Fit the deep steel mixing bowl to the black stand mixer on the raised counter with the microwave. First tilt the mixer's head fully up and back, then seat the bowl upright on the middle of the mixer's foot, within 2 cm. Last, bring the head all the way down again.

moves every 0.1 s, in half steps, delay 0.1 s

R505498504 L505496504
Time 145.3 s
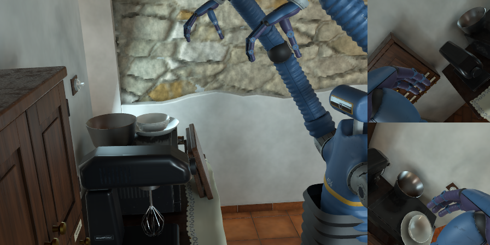C518 R519549673500600500400500498116t515473639i523611642m506611642r489611637e612577737 L563549544500600500600500502116t515527639i523389642m506389642r489389637e664586516

R502510499499500503500t500503501i500496500m500496500r500496500 L501504506500500504500
R494528489498498505500t500506502i500493500m500493500r500493500 L497514511500500509500
R487554480499498507500t500509502i500490500m500490500r500490500 L491530516501502515500
R481576469498496510500t500510501i500490500m500490500r500490500e494514544 L484544522502504521500
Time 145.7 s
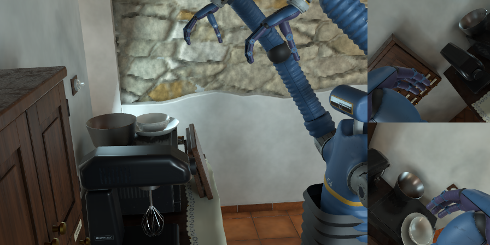C518 R518554671498600500400498497113t515478640i523605642m506605642r489606637e612577740 L561552545496600500600504502116t515527639i523389642m506389642r489388637e665587514

R479588464498496513500t500509503i500490500m500489500r500490500e493516547 L480554522502502526500
R479592461498496513500t500509501i500490500m500489500r500490500e488518542 L478560523502502530500
R478592462497496511500t500511500i500490500m500489500r500489500e485518535 L479560525502504530500
R478592462497496511500t500512500i500489500m500490500r500489500e484518529 L479560525502504530500
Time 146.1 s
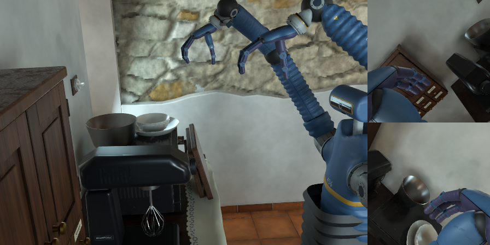C518 R511576661488599499401488494082t515493643i523590642m506589642r490590637e610581751 L554566550473596502596527500116t515527639i523389642m506389642r489388637e671600499

R479592464498496513500t500504500i500489500m500490500r500489500e483518523 L480560526504504529500
R477592465496496514500t500503500i500489500m500490500r500490500e482518517 L480560526503504528500
R477590465496496514500t500504498i500495500m500495500r500495500e481518510 L477562526502504529500
R478590462498494513500t500506499i500495500m500495500r500495500e478516505 L477562526502502530500
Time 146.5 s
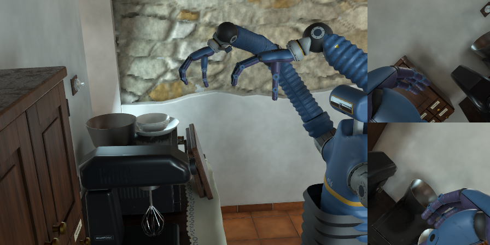C518 R505596652479598496403479492064t515498643i523577642m506577642r490578637e607585756 L548580555453588504588547498116t515527639i523389642m506389642r489388637e674612489

R478592462498494513500t500506501m500496500e477514499 L479562525504502529500
R478592462498496513500r500497500e474512493 L479560525503504528500
R478594462498496513500t500504500e474514489 L476564524502504529500
R478592462498496513500t500504500e471514484 L477564526502504529500
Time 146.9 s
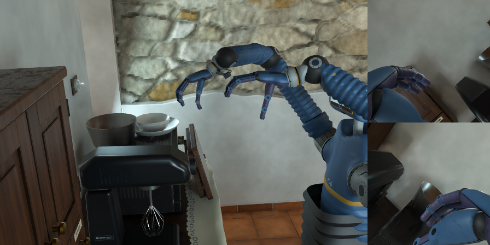C518 R499617643470595494405470489055t515504644i523574642m506574642r490575637e602587755 L542593560435576507576565497116t515527639i523389642m506389642r489388637e674623481

R478592462498496513500t500504500e469514480 L477564526502504529500
R478592462498496513500t500502501i500499500e468514474 L476562526502504530500
R478592462498496513500t500505501i500496499m500498499e466516470 L475564525502504530500
R478594462498496513500t499501500i500499500m500501500e462520466 L476564524503504528500
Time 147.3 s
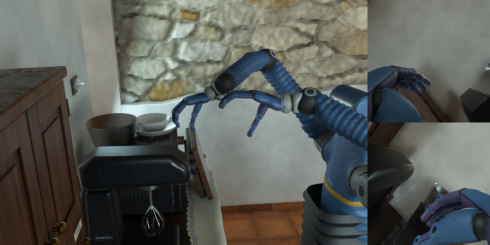C518 R494635635463592492409462487051t515508644i523573642m506574642r490574637e598589752 L536605564422562510562578496116t515527639i523389642m506389642r489388637e672632476

R478590462498496513500i500501500m500501500e458520463 L475562525502502529500
R478590462498496513500e455524463 L475564525502502530500
R478592462498496513500e449532459 L476564526502504530500
R478594462498496513500e445540459 L475564525502504529500
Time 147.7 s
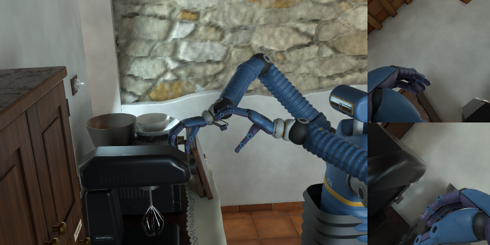C518 R487658625454588490413453484050t514509644i523573642m506574642r490574637e587595744 L528620570410541513541591497116t515527639i523389642m506389642r489388637e662648470

R477592460498496513500e444544457 L475562525502504529500
R477590460498496513500e440550455 L475564525502504530500
R477592460498496513500e422578469 L475564525502504530500
R477592460496494514500e411602481 L473564526502502529500
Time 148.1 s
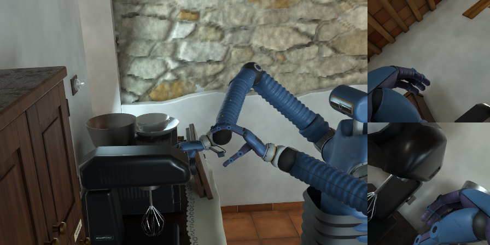C518 R481678615446583487419445482050t514508644i523573642m506574642r490574637e574607737 L522634574404521516521598498116t515527639i523389642m506389642r489388637e653656469

R475592461496496514500e408620485 L471562527500502530500
R476590458498496513500e423610470 L472562528501504531500
R478586458498496513500e431612468 L476558524502504529500
R482578457498496513500e439610471 L481548519501504524500
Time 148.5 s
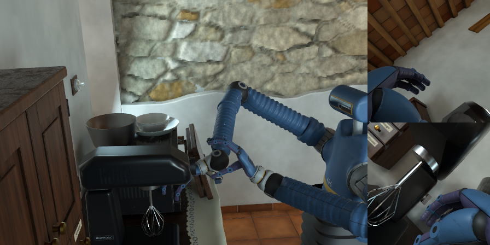C518 R476695607440579484424438481050t514508644i523574642m506574642r490574637e561624734 L516646579402502518502600499116t515527639i523389642m506389642r489388637e643657471

R486562469498496510500e456584471 L486534516500502518500
R491542480499498507500e474550473 L491524514500502513500
R499520489e486528478 L497512508
R501506497e493516486
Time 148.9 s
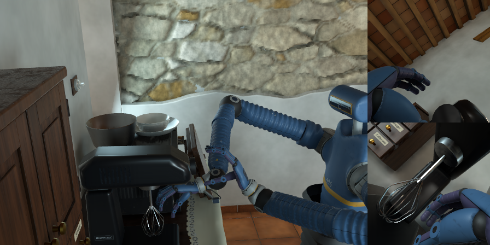C518 R472708600436575482428434480050t514508644i523573642m506574642r490574637e552641728 L513653582402490520490599500116t515527639i523389642m506389642r489388637e633658474

R501496502498500501500e496508493 L502496504
hold
R500498504
hold
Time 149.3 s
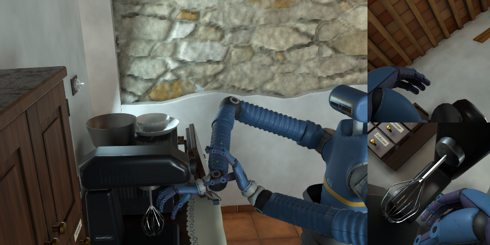C518 R472708600436574482428433480050t514508644i523574642m506574642r490574637e552642728 L513653582402490520490599500116t515527639i523389642m506389642r489388637e632658474

R502496504 L504496503
R503492505 L505492504
L506492506
R503494505
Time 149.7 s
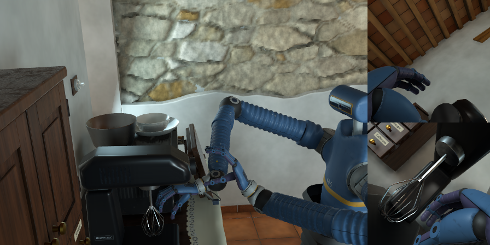C518 R472708600436574482428433480050t514508644i523574642m506574642r490574637e552642729 L513653582402490520490599500116t515527639i523389642m506389642r489388637e632658474

hold
hold
R502510499 L479496502
R502524499500498500500 L454496502
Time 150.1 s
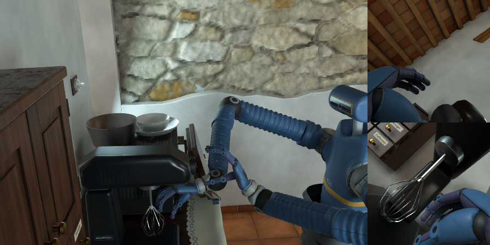C518 R472708601436574482428433480050t514508644i523574642m506574642r490574637e552642729 L512653582402490520490599500116t515527639i523389642m506389642r489388637e632658474

R498530501e490522485 L430498501501498502500
R497528504 L421496501
R501520502 L427486503
R505514502 L442472501499500498500
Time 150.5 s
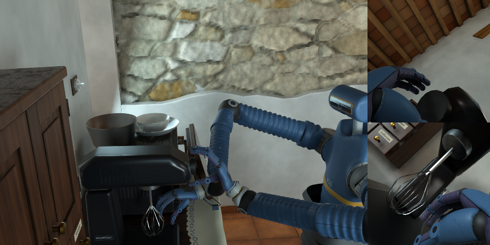C518 R471715600436575481428433479049t514510644i523574642m506574642r490574637e550645728 L497652582402489519489599500116t515527639i523389642m506389642r489388637e623653479

R504510500501500502500t501498500 L467456502500500496500
L487442500501498493500
Rt501494499 L489420501501498488500
R499508503t501493499 L483390502499500485500t500493503
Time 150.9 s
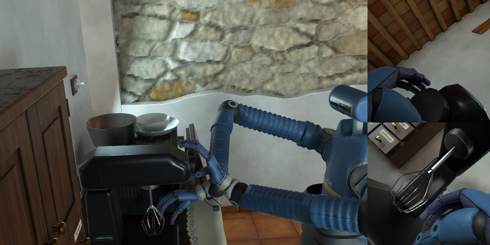C518 R472715600436575482429433479045t514513644i523573642m506574642r490574637e550646728 L489643581402495519495600500116t516534636i523389642m506389642r489388637e621647482

Rt502492499 L477378503500500482500t499491504
Rt502491499 L469378505501500481500t498489505
Rt501490499 L460380505501500481500t498488505
L454382504500498482500t499486506
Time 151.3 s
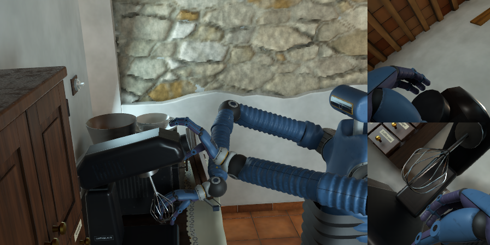C518 R472715600436574482429433479046t516513645i523574642m506574642r490574637e550646728 L483621581402510519510599501116t515534635i523389642m506389642r489388637e625634486

Rt500489498 L447388503500498482500t499485506
Rt500488498 L440392502500500482500t499484507
L433398501500500482500t500482507
Rt500487497 L428402502500498482500t500481507
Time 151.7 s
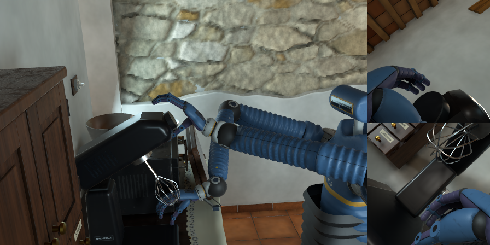C518 R472715600436574482429433479047t516512645i523574642m506574642r490574637e550646728 L472601581405525520526597500116t515535635i523389642m506389642r489388637e625617497

L421410501501498484500t500478508e475422581
Rt499486497 L420418502501498484500t500481508
Rt499486497 L429432503500498487500t500485506
Rt499486497 L441448504500498491500t500489504e460478553
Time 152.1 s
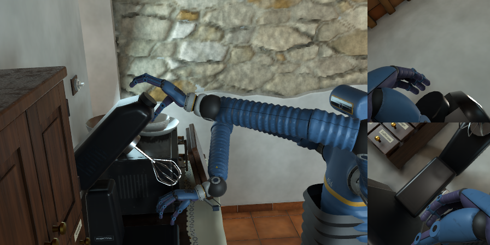C518 R472715600436574481429433479047t516512644i523574642m506574642r490574637e550646728 L457586581410538519539592500116t514529638i523389642m506389642r489388637e621600515

Rt498485497 L455460501500498496500t501490504e460500530
L463468499501498497500e461508521
Rt498484496 L469472501e459516513
Rt498484496 L477476503e462522502
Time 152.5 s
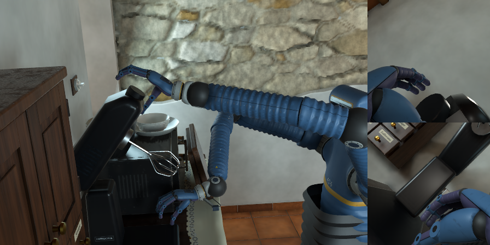C518 R471715600436574482429433479048t515511644i523573642m506574642r490574637e550646728 L449580580411542519543590501116t515531637i523389642m506389642r489388637e616599521

L507490505t500487505e488522481
R502508504t498483496 L539498505t500486505e514520466
R504494503 L553486502
R505476502e503490494 L548472502t501495502
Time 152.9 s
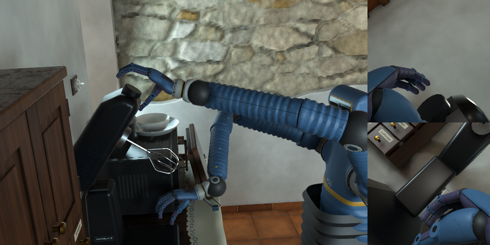C518 R471714600436575482428433479051t515507644i523573642m506574642r490574637e550646728 L454579580411541519542591501114t515519641i523389642m506389642r489388637e619600517

R504466503t498486496e506482494 L530476505t500506498
R504464503t500500499 Lt500508497
R502478504t501508501 Lt500507497
Rt501509501
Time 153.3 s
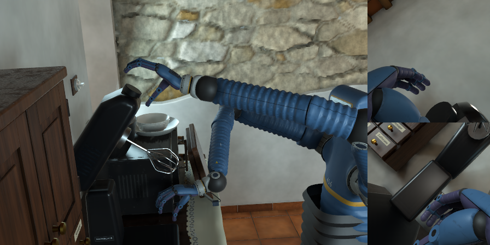C518 R472709600436574482429433479056t514503643i523573642m506574642r490574637e552642728 L457576581411541519542591501116t515526639i523389642m506389642r489388637e622598517

Rt501506501
L503496501
R505494502t500501500
L506494503
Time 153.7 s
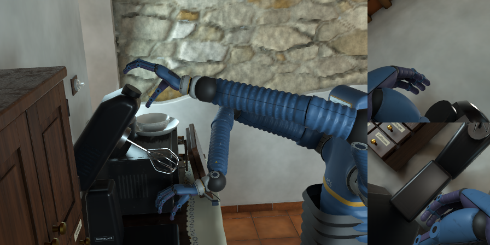C518 R471709600436574482429433479050t515508644i523573642m506574642r490574637e552642728 L457576580411541519542591501116t515527638i523389642m506389642r489388637e622598517

L507494505
L507494505
L506494506
hold
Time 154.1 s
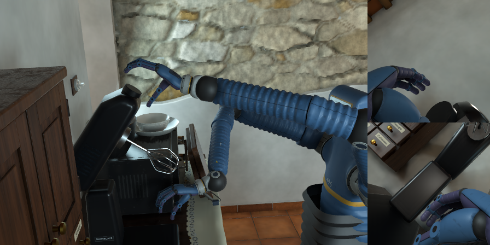C518 R472709600436574482429433479050t515509644i523573642m506574642r490574637e552642728 L458576581411541519542591501116t515527638i523389642m506389642r489388637e623598517

hold
hold
hold
hold
hold
R502496504
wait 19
R498474510499502498500
R496450518e510476506
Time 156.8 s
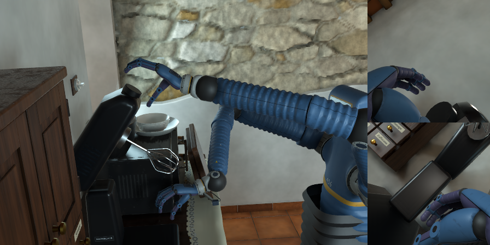C518 R471709600436574482429433479050t515509644i523574642m506574642r490574637e552642728 L458576581411541519542591501116t515527638i523389642m506389642r489388637e623598517

R492422527499504498500e520458512
R490404532501506497500e524452515
R488396538501508497500e525452518
R486394541501506497500e528452519
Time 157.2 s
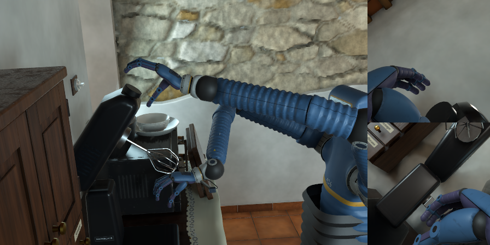C518 R469695605436575483427434481050t515509644i523573642m506574642r490574637e556633732 L458576581411541519542591501116t515527638i523389642m506389642r489388637e623598517

R483400545501506497500e527458522
R482400548501508497500e527462522
R482400552500508496500e527462522
R484402556500506496500e527464522
